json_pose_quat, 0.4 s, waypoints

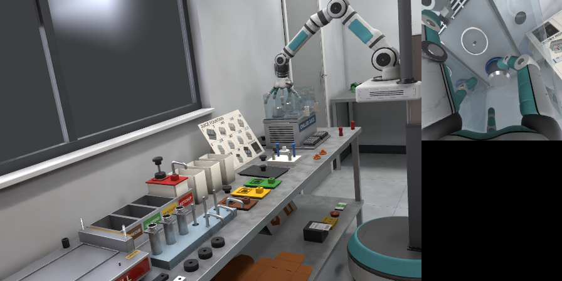R 644 -4 276, 12 -6 -99, 99 -1 12, 158, tips 0 -114 132, 33 -15 146, 60 83 140, -61 83 139, -35 -15 147. Base. Camera -329 2183 616, 56 -80 -21, -83 -54 -14
{"arm": {"position": [0.644, -0.004, 0.276], "rotation": [0.061, 0.709, 0.702, 0.022], "gripper": 0.158, "thumb": [0.000, -0.114, 0.132], "index": [0.033, -0.015, 0.146], "middle": [0.060, 0.083, 0.140], "ring": [-0.061, 0.083, 0.139], "little": [-0.035, -0.015, 0.147]}, "base": [0.000, 0.000, 0.000]}

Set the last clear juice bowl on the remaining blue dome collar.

{"arm": {"position": [0.644, -0.008, 0.272], "rotation": [0.044, 0.714, 0.697, 0.041], "thumb": [0.000, -0.117, 0.127], "index": [0.052, -0.006, 0.147], "middle": [0.069, 0.095, 0.129], "ring": [-0.069, 0.096, 0.129], "little": [-0.049, -0.007, 0.145]}}
